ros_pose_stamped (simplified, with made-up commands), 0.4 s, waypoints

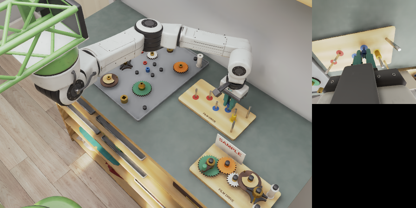R 831 -277 875, 0 0 -100, 0 -100 0, 16. Base. Camera 87 -632 1916, 42 43 -80, 70 -71 -2
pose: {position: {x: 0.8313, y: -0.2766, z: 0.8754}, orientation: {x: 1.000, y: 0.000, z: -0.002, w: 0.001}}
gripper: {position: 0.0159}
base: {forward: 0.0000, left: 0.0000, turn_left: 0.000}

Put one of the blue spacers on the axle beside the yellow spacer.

pose: {position: {x: 0.8312, y: -0.2764, z: 0.8642}, orientation: {x: 1.000, y: 0.000, z: -0.001, w: 0.001}}
gripper: {position: 0.0001}
base: {forward: 0.0001, left: 0.0000, turn_left: 0.000}
